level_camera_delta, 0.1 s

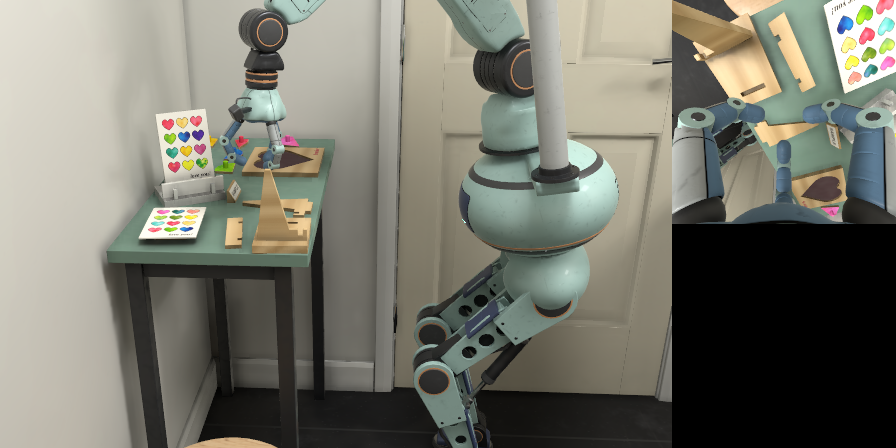R -150 465 1383, -7 100 -7, -59 2 81, 47, tips 0 -31 133, 27 15 133, -27 16 133. Camera 586, 0 39 92, 100 1 0

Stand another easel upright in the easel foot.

R499520528501518497500t500500500i500500500m500500500
